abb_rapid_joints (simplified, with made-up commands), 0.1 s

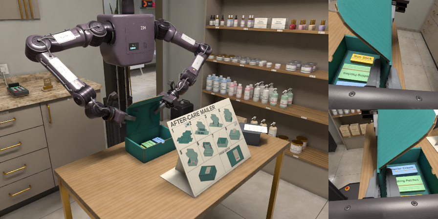R joints 42 83 -85 105 -25 46 27, 344 -216 971, 3 91 -42, 100 -4 -1, 9. L joints 53 45 -97 108 -16 11 48, 349 -74 971, -4 -90 -43, -100 1 8, 9. Torso joints 851. Base. Camera 1289 -891 1454, -68 64 -36, 69 73 0
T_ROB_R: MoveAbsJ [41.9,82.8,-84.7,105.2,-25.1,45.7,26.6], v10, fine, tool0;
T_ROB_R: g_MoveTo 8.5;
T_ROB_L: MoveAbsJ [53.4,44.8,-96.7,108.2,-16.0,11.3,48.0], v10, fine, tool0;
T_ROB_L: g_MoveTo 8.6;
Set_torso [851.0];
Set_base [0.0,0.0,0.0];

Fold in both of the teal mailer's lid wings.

T_ROB_R: MoveAbsJ [43.9,79.5,-83.9,102.6,-31.4,46.8,29.4], v150, fine, tool0;
T_ROB_R: g_MoveTo 0.0;
T_ROB_L: MoveAbsJ [53.9,43.8,-96.1,106.1,-17.8,14.1,50.9], v100, fine, tool0;
T_ROB_L: g_MoveTo 1.4;
Set_base [0.1,-0.1,0.0];
